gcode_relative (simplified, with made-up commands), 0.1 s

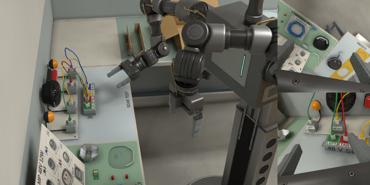R 415 -470 161, 95 2 -31, 2 -100 0, 90. L 540 275 538, 0 0 -100, 0 100 0, 110. Base. Camera 1126 1038 1397, -38 -68 -62, -87 48 1

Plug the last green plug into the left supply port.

M2
